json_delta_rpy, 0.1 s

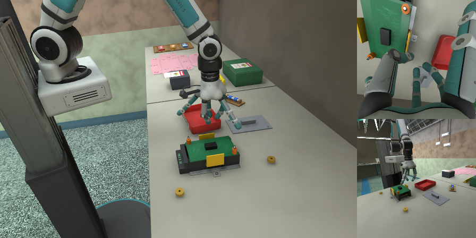R 463 -241 118, 1 0 -100, 86 50 1, 29, tips 0 -22 146, 111 -36 131, 14 18 147, -13 18 146, -113 -37 129. Base. Camera 63 -825 555, 36 77 -52, 88 -47 -9

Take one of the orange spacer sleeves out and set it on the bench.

{"arm": {"position": {"x": -22.8, "y": -2.6, "z": 4.9}, "rotation": {"roll": 0.0, "pitch": 0.0, "yaw": -4.6}}}
